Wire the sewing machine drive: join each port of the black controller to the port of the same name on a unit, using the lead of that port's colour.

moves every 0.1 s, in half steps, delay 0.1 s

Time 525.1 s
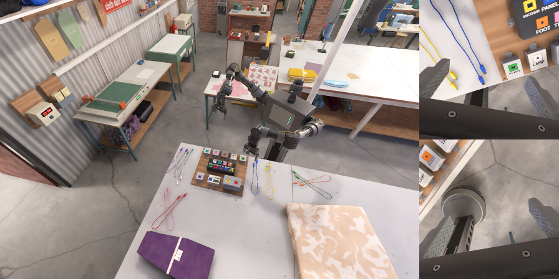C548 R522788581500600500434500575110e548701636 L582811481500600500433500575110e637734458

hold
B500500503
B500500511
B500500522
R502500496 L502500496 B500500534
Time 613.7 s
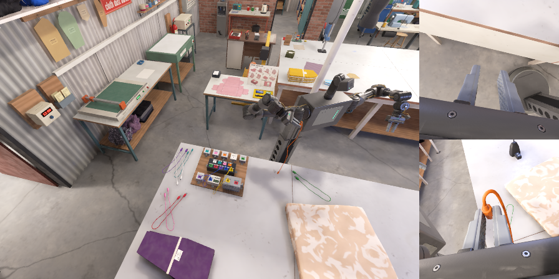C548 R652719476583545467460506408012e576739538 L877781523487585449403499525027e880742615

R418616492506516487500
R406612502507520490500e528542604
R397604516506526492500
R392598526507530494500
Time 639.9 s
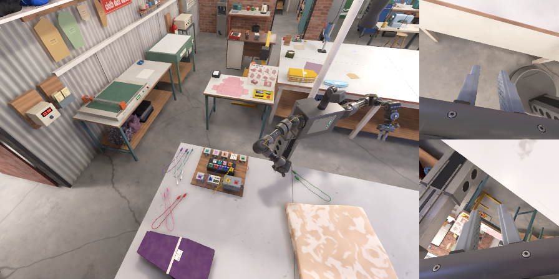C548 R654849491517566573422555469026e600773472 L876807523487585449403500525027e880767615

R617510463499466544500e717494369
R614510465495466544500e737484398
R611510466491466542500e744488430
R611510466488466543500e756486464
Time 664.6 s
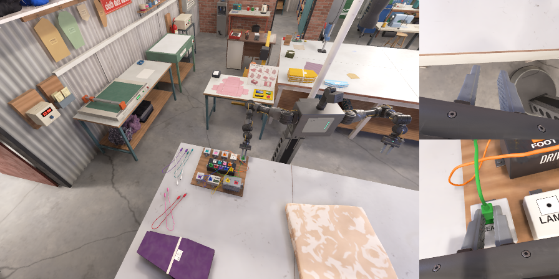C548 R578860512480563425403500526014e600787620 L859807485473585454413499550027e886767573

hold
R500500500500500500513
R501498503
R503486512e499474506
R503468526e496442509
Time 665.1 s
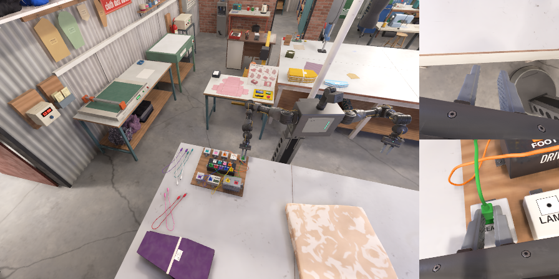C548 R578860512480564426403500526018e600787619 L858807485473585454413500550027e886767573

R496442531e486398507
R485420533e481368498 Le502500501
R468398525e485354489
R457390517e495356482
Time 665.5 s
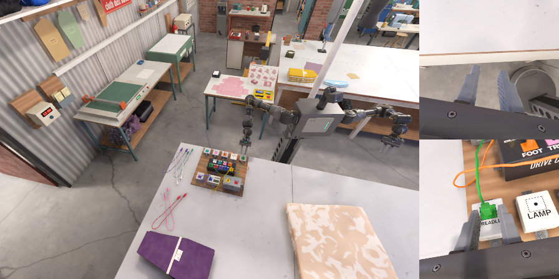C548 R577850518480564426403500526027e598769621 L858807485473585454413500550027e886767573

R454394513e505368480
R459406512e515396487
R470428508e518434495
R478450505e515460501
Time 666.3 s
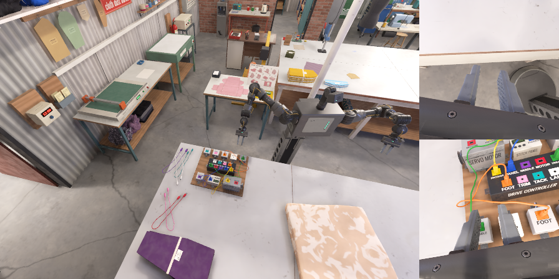C548 R566823522480564426403500526027e600737617 L859807485473585454413499550027e886767573

hold
B500500502
B500500507
B500500515
B500500524
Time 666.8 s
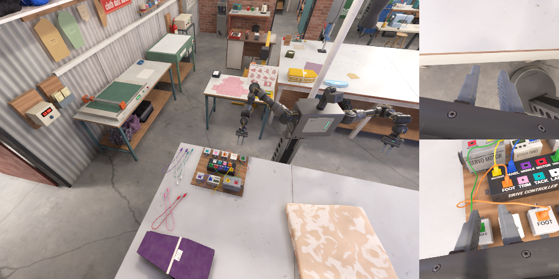C548 R566823520481564426403500525027e600738616 L859807486474585454413499549027e886767574

R501500498 L502500501 B500500533
L501500503 B500500541
R502500496 L501500503 B500500547
B500500553
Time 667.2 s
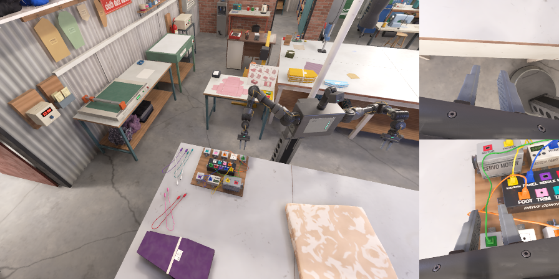C548 R571823505488564424401500516027e596738604 L866807498478585452409500541027e885767589

B500500560
B500500566
L502500501 B500500571
L501500503 B500500576
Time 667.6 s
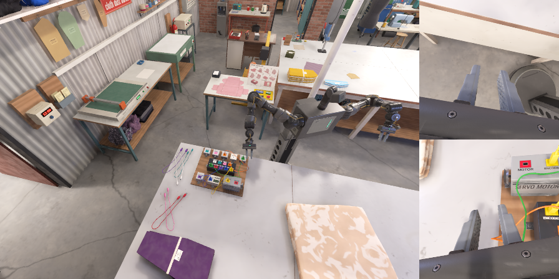C548 R585823479501564423400500499027e592738581 L877807523487585449403500525027e879767615

R501500498 B500500578
B500500582
B500500583
B500500585
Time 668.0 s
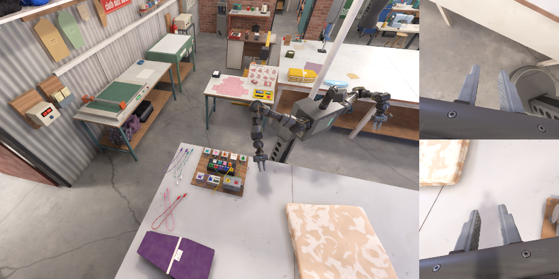C548 R610823448518564425403500476027e593738549 L883807558499585447400499502027e865767649

B500500585
B500500585
B500500584
B500500581
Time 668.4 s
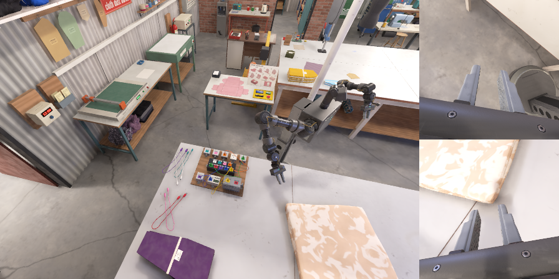C548 R644823422537564432412500453027e603738515 L881807597512585449403499477027e840767681

B500500578
B500500575
B500500569
R499500502 B500500564
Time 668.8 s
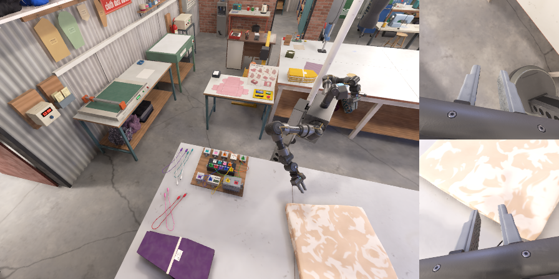C548 R680823407551564443425500434027e619738488 L871807632523585453411499455027e812767703

B500500558
L501500498 B500500552
R498500499 B500500544
B500500537
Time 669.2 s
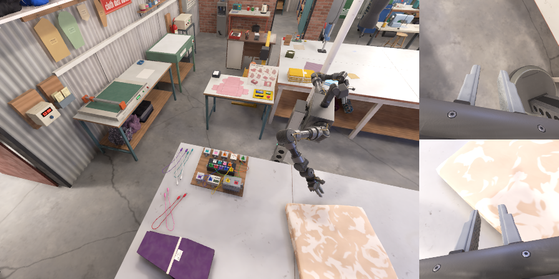C548 R710823401561564453438500421027e635738470 L857807656531585457420499440027e787767716

R498500499 B500500529
L501500498 B500500521
B500500512
R497500501
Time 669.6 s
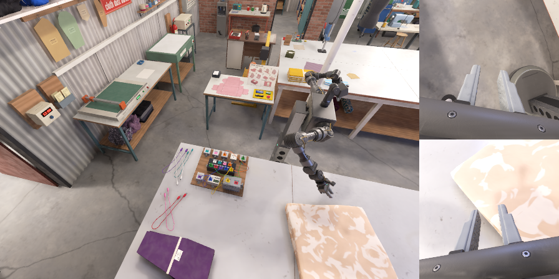C548 R725823400565564458446500416027e644738462 L849807667535585460426499433027e774767721

L501500498 B497500501
R498500499 B493500500
B488500500
B483500499
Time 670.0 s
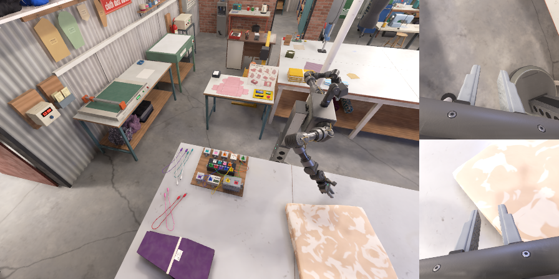C548 R725823400565564459446500416027e644738462 L848807668535585461426499432027e771767721

B477500499
B472500499
B469500500
B464500500
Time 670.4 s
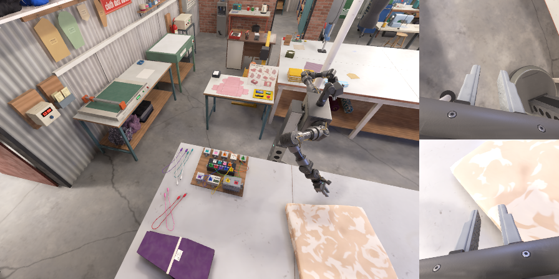C548 R716823403565564459446500416027e635738465 L839807671535585461426499432027e763767724

B460500500
B456500499
B451500499
B447500499
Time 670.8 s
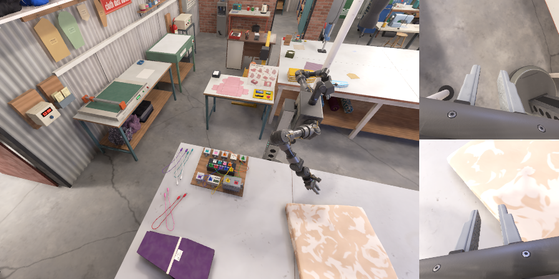C548 R700823408565564459446500416027e619738470 L823807676535585461426499432027e747767729

B444500500
B441500500
B438500499
B435500499
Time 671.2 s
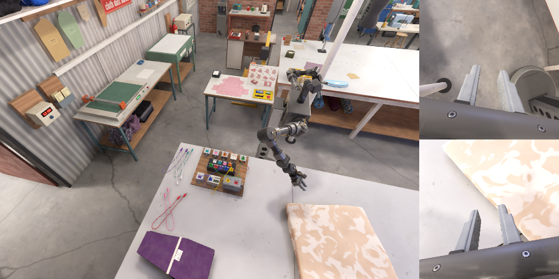C548 R677823415565564459446500416027e596738477 L800807683535585461426499432027e725767736

B433500499
B431500499
B427500499
B427500499
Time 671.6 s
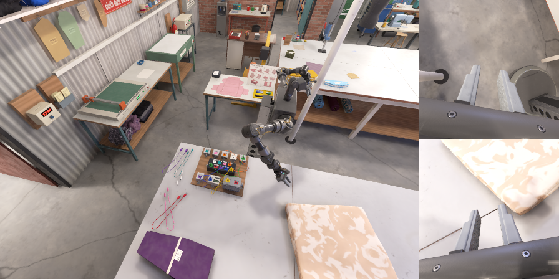C548 R649823424565564458446500416027e568738486 L774807691535585461426499433027e698767745

B426500500
B425500499
B424500499
B424500499
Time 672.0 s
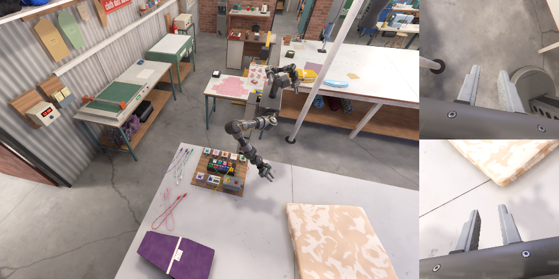C548 R618823434565564458446500416027e538738496 L743807701535585461426499433027e668767754

B423500500
B425500499
B423500499
B425500499
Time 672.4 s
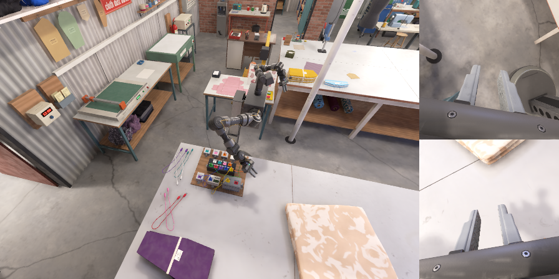C548 R587823444565564458446500416027e507738506 L712807711535585461426499433027e637767764

B426500499
B429500499
B430500499
B431500500
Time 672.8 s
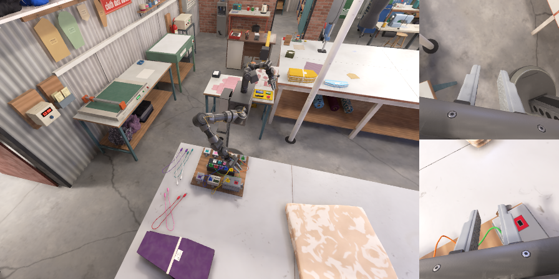C548 R557823454565564458445500416027e477738516 L683807720535585460426500433027e607767774

B434500499
B438500499
B441500499
B444500500
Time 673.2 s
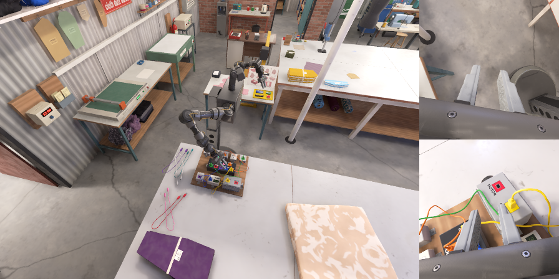C548 R529823462565564458445500416027e450738525 L656807729535585460426500433027e581767783

B448500500
R503500499 B451500500
B455500499
B460500499
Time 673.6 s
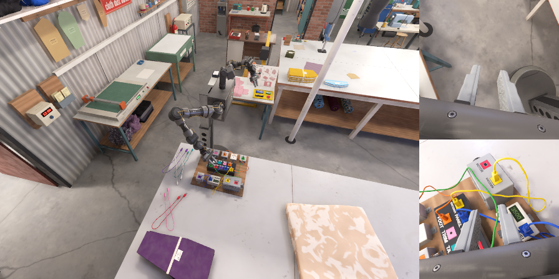C548 R508823470564564458445500416027e428738532 L634807736535585460425500433027e559767790

B464500499
B468500500
B472500500
B477500500
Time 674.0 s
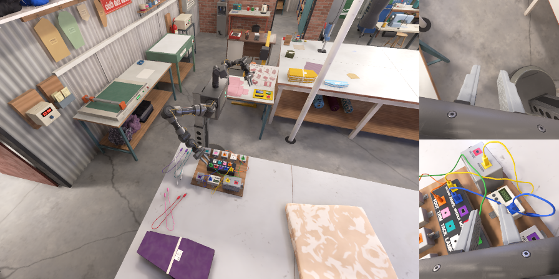C548 R492823475564564458445500417027e413738537 L620807741535585460425500433027e545767795

B482500500
B488500500
B493500500
B497500499
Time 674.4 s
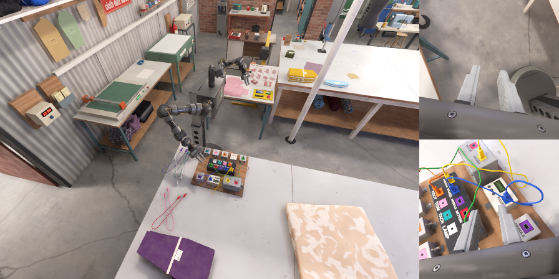C548 R484823477564564458445500417027e405738540 L612807743535585460425500434027e537767797

B500500491
B500500477
R498500499 L503500499 B500500461
R496500500 B500500448
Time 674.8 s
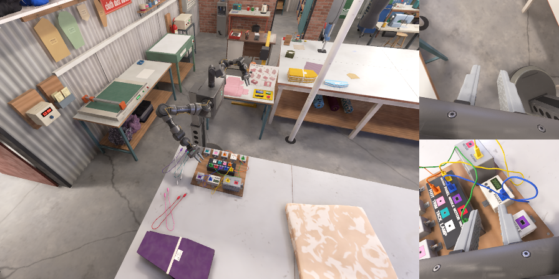C548 R479823478563564456442500418027e401738543 L614807740534585459423499436027e541767796

L501498498 B500500437
L502500496 B500500431
R498500499 B500500428
B500500428
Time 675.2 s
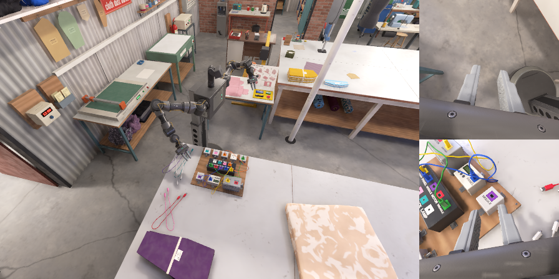C548 R449823482554564446429500429027e384738560 L629807716526585454413499450027e566767785

B500500432
B500500440
R502500501 B500500451
L499500502 B500500465
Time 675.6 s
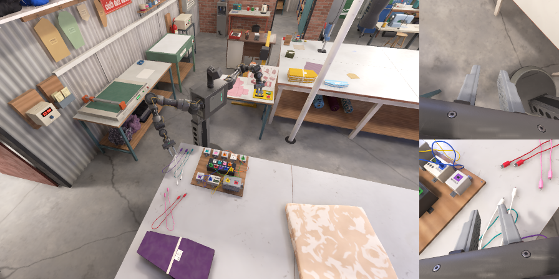C548 R417823493542564436416500445027e369738583 L640807687516585450405499469027e593767767

B500500481
R503498499
R504498497 L500500504
R503500499
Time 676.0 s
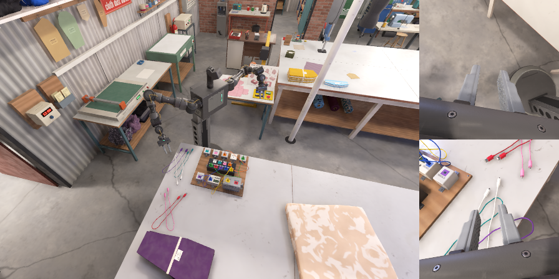C548 R407823499538564433413500451027e365738592 L642807676513585449403499475027e601767759

hold
hold
hold
R504514486503490508500
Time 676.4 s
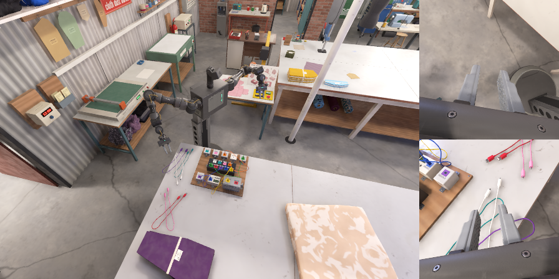C548 R407823499538564433413500451027e365738591 L642807677513585449403500475027e600767760

R507530470506480520500
R514554442508466535500
R518572420509456546500
R527582402508448553500
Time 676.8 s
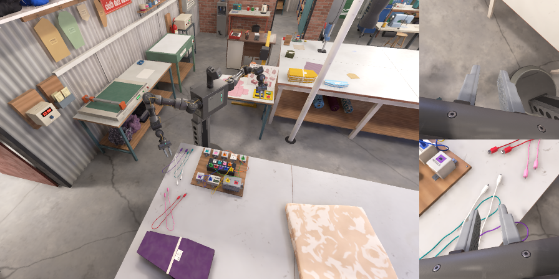C548 R409830492537572442423489437027e366737579 L642807678513585449403499475027e600767760

R531580397507444556500
R535572397504440557500
R540564397504438557500
R544552397504438557500
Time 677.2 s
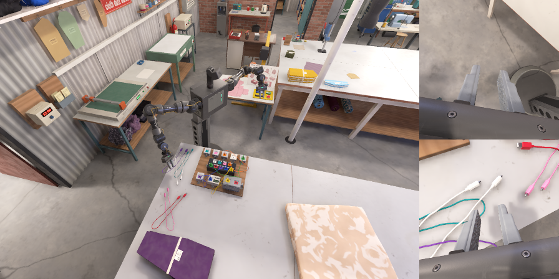C548 R415845471527587458462469413027e374742547 L642807677513585449403500475027e600767760

R548540394502438556500
R551526392502436556500
R555514393503436555500
R560504398503436555500e611626406
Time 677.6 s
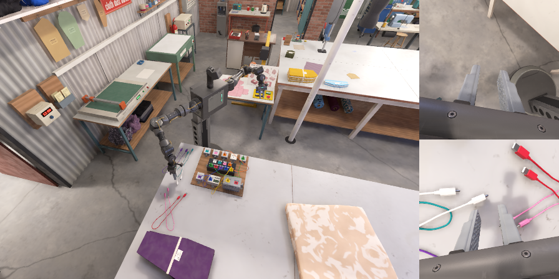C548 R425853450509594467514466407027e387759523 L642807677513585449403500475027e600767760

R565498400505436555500e638602410
R572490399504434557500e665564408
R573492406505438555500
R563512419503446550500
